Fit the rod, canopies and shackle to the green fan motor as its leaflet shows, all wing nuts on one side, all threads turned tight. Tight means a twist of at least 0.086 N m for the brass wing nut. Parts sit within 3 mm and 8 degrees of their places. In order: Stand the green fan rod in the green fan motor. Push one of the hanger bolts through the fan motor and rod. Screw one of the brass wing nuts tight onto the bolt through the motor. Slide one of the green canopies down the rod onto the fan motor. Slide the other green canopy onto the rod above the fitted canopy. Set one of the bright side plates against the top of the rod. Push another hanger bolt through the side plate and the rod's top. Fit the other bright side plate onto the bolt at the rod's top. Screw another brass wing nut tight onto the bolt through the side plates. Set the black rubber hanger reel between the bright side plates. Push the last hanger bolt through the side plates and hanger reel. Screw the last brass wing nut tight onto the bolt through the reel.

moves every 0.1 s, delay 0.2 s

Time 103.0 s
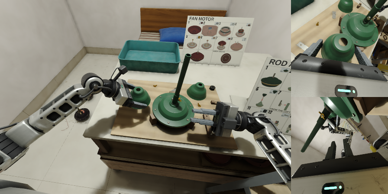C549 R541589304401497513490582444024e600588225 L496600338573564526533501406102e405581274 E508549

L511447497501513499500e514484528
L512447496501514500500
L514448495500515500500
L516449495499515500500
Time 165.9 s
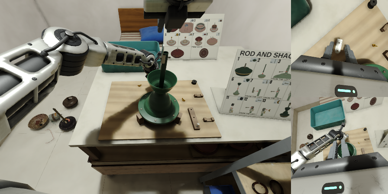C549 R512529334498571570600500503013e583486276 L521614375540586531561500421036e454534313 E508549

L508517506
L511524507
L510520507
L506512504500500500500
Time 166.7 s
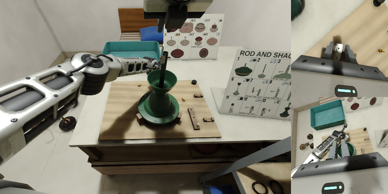C549 R512529334498571570600500503013e583486276 L526623378540587530561500421036e464547308 E508549

hold
R500500500500500500521 L500500500500500500464
hold
hold
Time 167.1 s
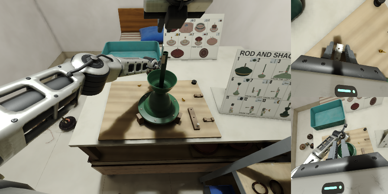C549 R512529334498571570600500503013e583486276 L526623378540587531561500421036e464547308 E508549

hold
R500502502498501503500 L500492499499500500500
R499505504494503509500 L499479499498499499500
R499507506491504513500 L497472499495496497500
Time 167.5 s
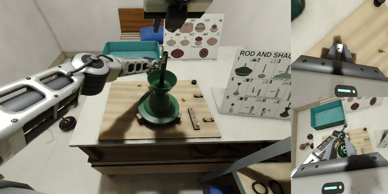C549 R512530334497572569600502503034e583486277 L526622378540587530561499421020e464546309 E508549

R499508507490504515500e510511503 L495475496491492494500
R500508507490504515500e510512503 L494479494488489492500
R499508507490504514500 L493482495487489491500
R499508507490504514500 L493484495487490492500
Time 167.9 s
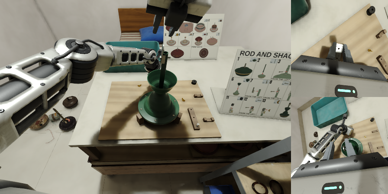C549 R512532337486578561598520496034e586490278 L524612377543587526567489427020e458539311 E508549

R499507507490505514500 L494484495487489492500
R499507507490505515500 L494484495487489492500
R498507507491504515500 L493484495488489491500
R498506507491504514500 L494484495488489491500
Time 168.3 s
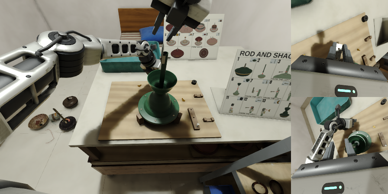C549 R511536340473582550591539485034e590497280 L521605375550585517575467443020e452536313 E508549

R499506507490504514500 L494484495487490492500
R499506507490505514500 L494484495487490492500
R499507507491505514500 L494483495487489492500
R498506507491504514500 L493483495487489491500
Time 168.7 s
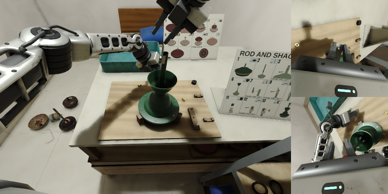C549 R511539343458581540580554473034e593504281 L519598373558581510578449463020e445534313 E508549

R499505507490504515500 L493483496487489491500
R499506508490504515500 L494484496488490492500
R499505508491505514500 L494483496488490492500
R499505507490505514500 L494483496487489492500
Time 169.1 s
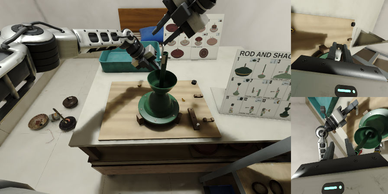C549 R510541346443576532564565459034e595512282 L516591371567574505574434488020e437532313 E508549

R498505507490504514500 L493483496487489491500
R499506508490504514500 L494483496487489491500
R499504508491504515500 L494483497487489492500e484495496
R499504508491505515500 L494483497488490492500e485494496
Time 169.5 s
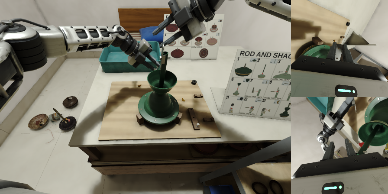C549 R510543349430567526547570446034e596519283 L513584369575566504565425512020e430531312 E508549

R500505508490505514500 L493483497488490492500
R499504509490504514500 L493483496487489491500
R499504508491504514500 L493483496487489491500
R499504508491505514500 L493483497487489492500
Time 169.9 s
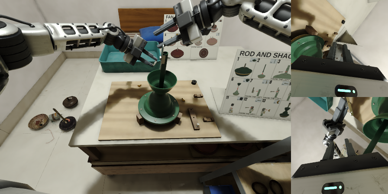C549 R509545353419554522527569433034e597528284 L510576368582557505552423536020e423529310 E508549

R500504508490505514500 L493483497488490492500
R500504509490504515500 L493483498488490492500
R500504509491504515500 L493483498487489491500
R500503507493503511500 L493483498487489491500
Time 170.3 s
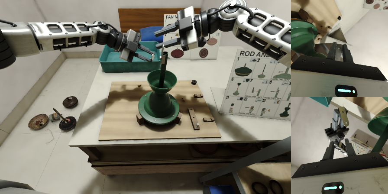C549 R509547356410538521508562422034e596536284 L507569366587548508535426558020e416528307 E508549

R500501503496502505500 L493483497488489492500
L493483497488490492500
L492483497487490491500
L494487499490492493500
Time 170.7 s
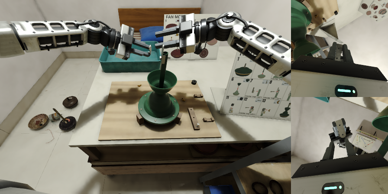C549 R509548359407528522497556417034e595542284 L504562365591539515515436575020e409526304 E508549

L497494500495496497500
L500499500
hold
hold
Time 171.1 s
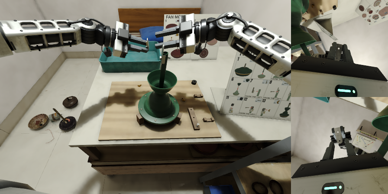C549 R509548359407528522497556417034e595542284 L502557365592534519503445583020e404525301 E508549

R489502502499500500500
R480504505
R479505505499501500500
R485504504
R492503501
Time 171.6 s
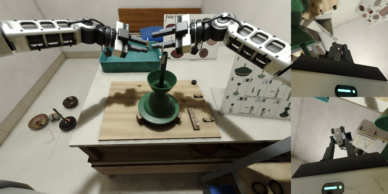C549 R505549360407529522497555417034e592542285 L502557365592534519503445583020e404525301 E508549

hold
R500500500
hold
hold
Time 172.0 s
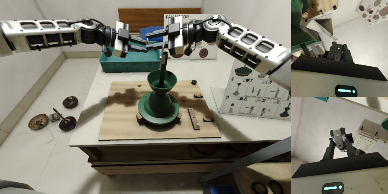C549 R501550360407529523497555416034e589542287 L502557365592534519503445583020e404525301 E508549

hold
R500500500500500500466
hold
hold
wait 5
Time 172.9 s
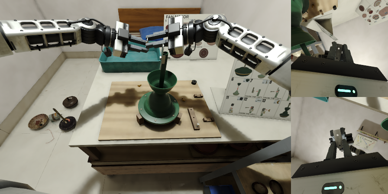C549 R501550360407529523497555416020e589542287 L502557365592534519503445583020e404525301 E508549

hold
hold
L500500500500500500512
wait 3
L496498499
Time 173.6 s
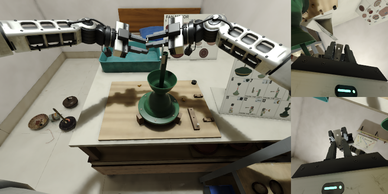C549 R501550361407529523496555416020e589542287 L502557365592534519503445583032e404525301 E508549

L488496497
L480493496
L474490495
R500496500 L478491495
R500488500 L489496497
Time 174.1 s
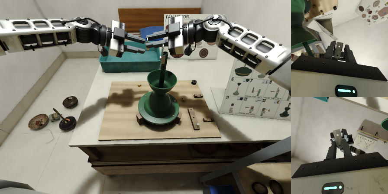C549 R501550360407529523497555416020e589542287 L496555364592534519503445583032e399524298 E508549

R500478500
R501472500
R500476500
R500488500
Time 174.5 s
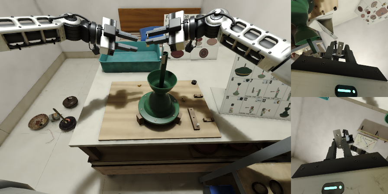C549 R501545360407529523496555416020e589539287 L492553363592534519503445583032e397524296 E508549

R500497500
hold
R500500500
R501499499499499500500
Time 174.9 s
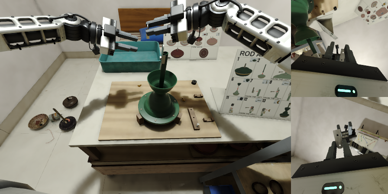C549 R501539360407529523497555416020e589536288 L492553363592534519503445583032e397524296 E508549

R507493493494499502500
R518483481487499504500
R530473468480498505500
R537466457475496506500
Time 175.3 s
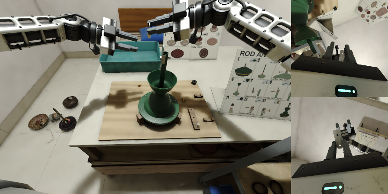C549 R503537358406528520496549413020e590535287 L492554363592534519503445583032e397524296 E508549

R538465451473495506500
R534469452475494504500
R525477461480495502500
R514486476488496501500
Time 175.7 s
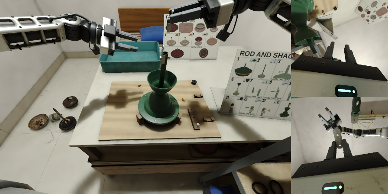C549 R518523340403525506498515401020e604530278 L492553363592534519503445583032e397524296 E508549

R505495490495498500500
hold
hold
hold
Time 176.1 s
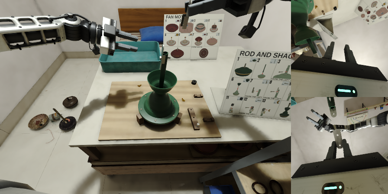C549 R524518331403524498502500400020e610527272 L492554363592534519503445583032e397524296 E508549

Re500505500
Re497513503 Le500499500
Re495520504
Re492521507
Re491520507
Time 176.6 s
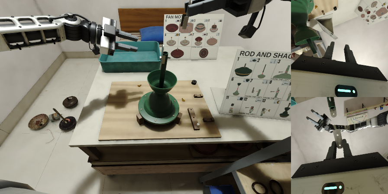C549 R524518331403524498502500400020e609530273 L492554363592534519503445583032e397524296 E508549

Re490522506
Re489521506
Re488520506
R500500500e490514505
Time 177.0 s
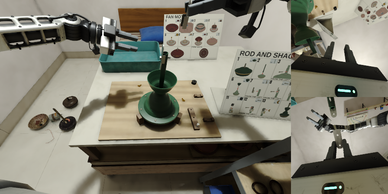C549 R524518331403524498502500400020e606539275 L492553363592534519503445583032e397523296 E508549

Re495507502
hold
hold
R501521504502493498500
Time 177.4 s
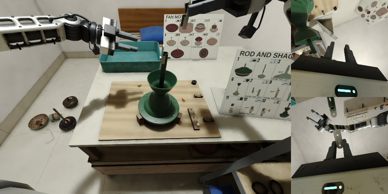C549 R524518331403524498502500400020e602545278 L492554363592534519503445583032e397523296 E508549

R502543508504487496500
R502553508503488496500
R501549504501494498500
R498535497499504501500
